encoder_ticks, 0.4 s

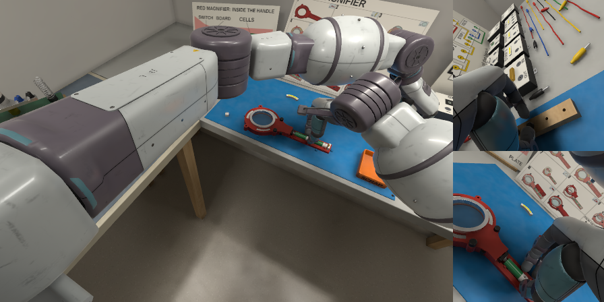R joints 81 32 -60 116 34 -88 52, 689 -4 26, -1 -1 -100, 97 25 -1, 12, tips 21 44 152, 30 77 155, 6 75 154. L joints 108 6 -86 60 92 -51 -38, 862 -227 24, 18 2 -98, -11 99 0, 6, tips 24 -39 134, 27 -76 136, 9 -54 88. Torso joints 421. Base. Camera 204 34 501, 53 27 -80, 46 -89 0
2974,2416,1360,3373,2437,1046,2645,12,21,44,152,30,77,155,6,75,154,3278,2112,1066,2732,3098,1471,1619,6,24,-39,134,27,-76,136,9,-54,88,421,0,0,2048

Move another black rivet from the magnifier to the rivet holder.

2963,2418,1352,3366,2422,1062,2643,9,21,45,152,30,73,153,6,75,154,3281,2110,1070,2726,3101,1465,1615,9,24,-38,133,26,-78,136,9,-54,92,420,0,0,2048
